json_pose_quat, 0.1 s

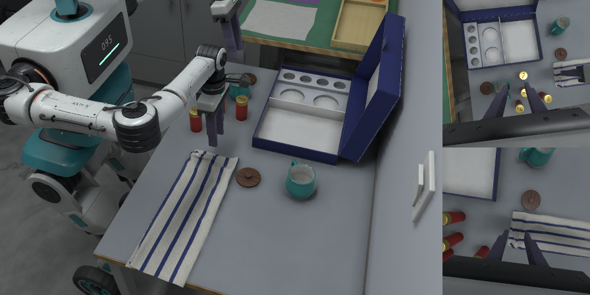R 421 32 99, 5 -5 -100, 0 -100 5, 44. L 402 284 226, 24 -8 -97, 0 -100 8, 46. Base. Camera 717 -773 945, -23 65 -72, 95 32 -1
{"right": {"position": [0.421, 0.032, 0.099], "rotation": [0.024, 0.999, -0.002, 0.023], "gripper": 0.044}, "left": {"position": [0.402, 0.284, 0.226], "rotation": [0.040, 0.992, 0.003, 0.122], "gripper": 0.046}, "base": [0.000, 0.000, 0.000]}

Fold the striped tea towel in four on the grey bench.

{"right": {"position": [0.422, 0.033, 0.088], "rotation": [0.023, 1.000, -0.002, 0.019]}}
